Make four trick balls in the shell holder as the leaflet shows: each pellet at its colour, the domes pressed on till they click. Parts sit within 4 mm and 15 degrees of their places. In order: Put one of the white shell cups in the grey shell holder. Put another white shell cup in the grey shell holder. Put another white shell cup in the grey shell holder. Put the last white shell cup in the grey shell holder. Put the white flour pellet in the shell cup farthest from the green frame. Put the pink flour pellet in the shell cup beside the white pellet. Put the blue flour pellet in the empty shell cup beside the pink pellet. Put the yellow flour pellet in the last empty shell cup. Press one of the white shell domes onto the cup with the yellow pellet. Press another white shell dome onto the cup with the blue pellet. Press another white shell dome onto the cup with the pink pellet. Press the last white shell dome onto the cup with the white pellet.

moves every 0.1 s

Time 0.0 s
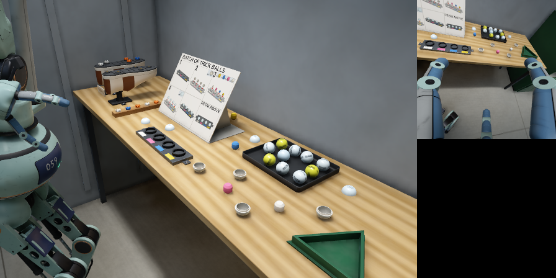C527 R400576435580552530523519405142t500418647i571541647m429541647e355470463

hold
B501499502
B503495506
B507489511
B510484517
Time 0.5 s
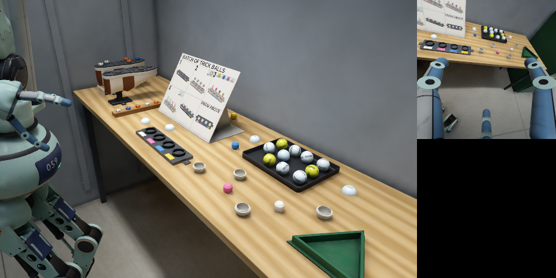C527 R402575434580552531525519405142t500418647i571541647m429541647e357470461

B514480523
B517476529
B519472532
B521468536
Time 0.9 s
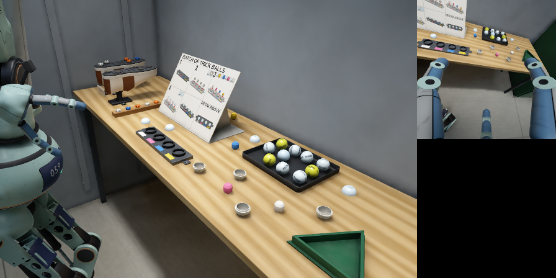C527 R412576428577552538533519407142t500418647i571541647m429541647e365470451

B523466539
B524465541
B525465541
B525464542
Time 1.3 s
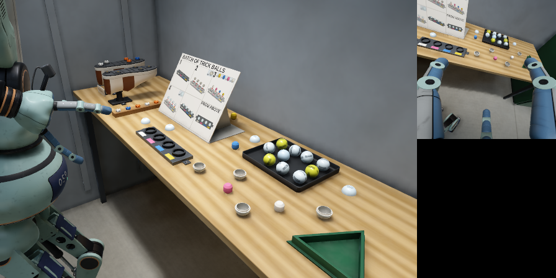C527 R428576420572552547544519412142t500418647i571541647m429541647e378470438

B524465541
B524466539
B522468537
B520471534
